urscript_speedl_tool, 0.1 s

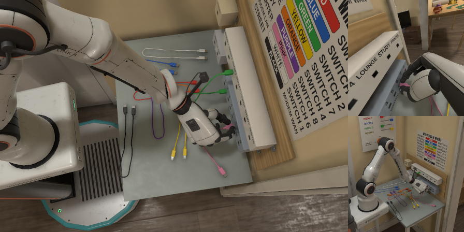R 176 798 236, 68 69 24, 23 11 -97, 0, tips 21 52 176, 31 79 178, 9 64 89, -14 61 80, -31 60 72. Camera 920, -1 95 32, 100 1 0

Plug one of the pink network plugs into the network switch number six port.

speedl(in_tool([0.000, 0.000, 0.000, 0.00, 0.00, 0.00]), a=5)
rq_move(255)
set_thumb([0.000, 0.000, 0.000])
set_index([0.002, 0.010, 0.004])
set_middle([0.000, 0.000, 0.000])
set_ring([0.000, 0.000, 0.000])
set_little([0.000, 0.000, 0.000])
